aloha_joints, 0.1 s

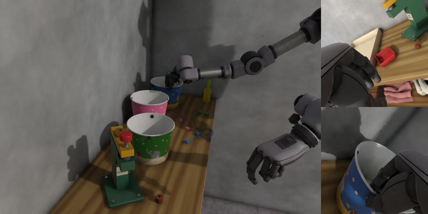R joints 48 11 33 -39 -70 82, 650 -513 133, 3 -16 -99, 19 -97 16, 0, tips 15 40 124, 21 55 125, 5 51 125, -12 43 56, -28 40 51. L joints 20 8 102 6 -76 3, 598 318 193, 16 1 -99, -99 -3 -16, 26, tips 15 -27 124, 22 -68 125, 5 -67 125, -11 -40 66, -27 -38 59. Torso joints 536. Base. Camera 978 793 627, -19 -89 -41, -98 19 4
[0.351, 0.140, 1.782, 0.108, -1.327, 0.052, 0.27, 0.015, -0.027, 0.124, 0.022, -0.068, 0.125, 0.005, -0.067, 0.125, -0.011, -0.040, 0.066, -0.027, -0.038, 0.059, 0.846, 0.191, 0.576, -0.679, -1.219, 1.423, 0.00, 0.015, 0.040, 0.124, 0.021, 0.055, 0.125, 0.005, 0.051, 0.125, -0.012, 0.043, 0.056, -0.028, 0.040, 0.051, 0.536, 0.000, 0.000, 0.000]

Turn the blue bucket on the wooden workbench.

[0.351, 0.140, 1.782, 0.108, -1.327, 0.052, 0.27, 0.015, -0.027, 0.124, 0.022, -0.069, 0.125, 0.005, -0.067, 0.125, -0.012, -0.040, 0.065, -0.027, -0.038, 0.059, 0.846, 0.191, 0.576, -0.679, -1.218, 1.422, 0.01, 0.015, 0.038, 0.124, 0.021, 0.058, 0.125, 0.005, 0.054, 0.125, -0.012, 0.043, 0.056, -0.028, 0.040, 0.051, 0.536, 0.000, 0.000, 0.000]
